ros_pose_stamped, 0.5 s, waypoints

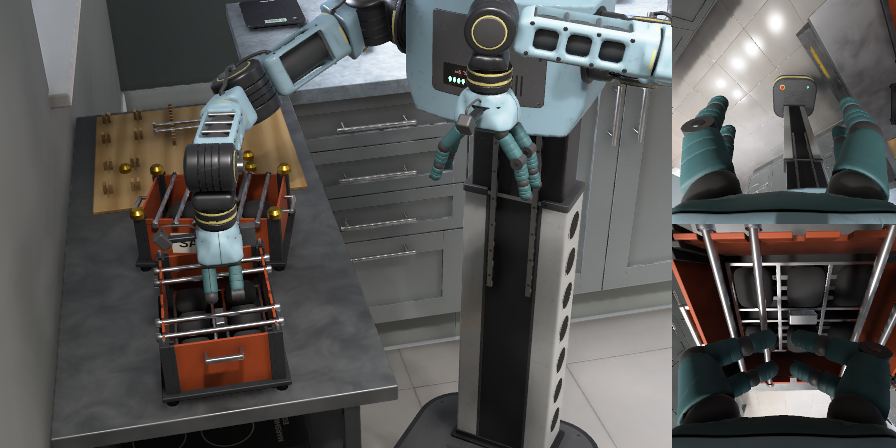R 593 -216 109, 0 -1 -100, -78 -63 1, 12, tips 19 -14 109, 19 14 109, -19 14 109, -19 -14 109. L 397 110 296, 0 0 -100, 0 -100 0, 112, tips 19 66 131, 19 -66 131, -19 -66 131, -19 66 131. Base. Camera 1554 549 960, -74 -44 -51, -49 87 -4
right_pose: {position: {x: 0.5926, y: -0.2161, z: 0.1089}, orientation: {x: 0.903, y: -0.430, z: 0.005, w: 0.005}}
right_gripper: {position: 0.0121}
right_thumb: {thumb_x: 0.0186, thumb_y: -0.0142, thumb_z: 0.1090}
right_index: {index_x: 0.0186, index_y: 0.0140, index_z: 0.1086}
right_middle: {middle_x: -0.0186, middle_y: 0.0137, middle_z: 0.1090}
right_ring: {ring_x: -0.0186, ring_y: -0.0138, ring_z: 0.1092}
left_pose: {position: {x: 0.3974, y: 0.1103, z: 0.2957}, orientation: {x: 1.000, y: 0.000, z: -0.002, w: 0.001}}
left_gripper: {position: 0.1117}
left_thumb: {thumb_x: 0.0186, thumb_y: 0.0661, thumb_z: 0.1310}
left_index: {index_x: 0.0186, index_y: -0.0661, index_z: 0.1310}
left_middle: {middle_x: -0.0186, middle_y: -0.0661, middle_z: 0.1310}
left_ring: {ring_x: -0.0186, ring_y: 0.0661, ring_z: 0.1310}
base: {forward: 0.0000, left: 0.0000, turn_left: 0.000}

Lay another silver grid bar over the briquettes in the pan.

right_pose: {position: {x: 0.4322, y: -0.3425, z: 0.1295}, orientation: {x: 0.903, y: -0.430, z: -0.009, w: 0.027}}
right_gripper: {position: 0.0125}
right_thumb: {thumb_x: 0.0186, thumb_y: -0.0139, thumb_z: 0.1084}
right_index: {index_x: 0.0186, index_y: 0.0144, index_z: 0.1088}
right_middle: {middle_x: -0.0186, middle_y: 0.0140, middle_z: 0.1093}
right_ring: {ring_x: -0.0186, ring_y: -0.0139, ring_z: 0.1093}
left_pose: {position: {x: 0.3969, y: 0.1088, z: 0.2961}, orientation: {x: 1.000, y: 0.000, z: -0.001, w: 0.000}}
base: {forward: -0.0001, left: -0.0001, turn_left: 0.000}
